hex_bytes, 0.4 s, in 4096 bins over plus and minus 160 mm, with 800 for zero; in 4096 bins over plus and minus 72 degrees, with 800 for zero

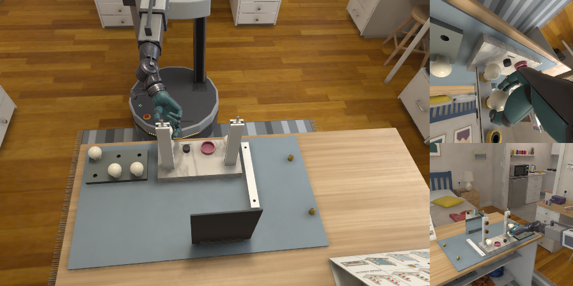R -124 810 593, 9 -8 -99, 65 76 0, 50, tips 15 15 122, 24 81 123, 6 80 123, -9 31 78, -19 33 70. Base. Camera 973, 4 83 56, 100 -5 0

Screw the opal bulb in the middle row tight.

7FE8077F48048108098C380080380280079E7FA80078B800800800800800800800800800800
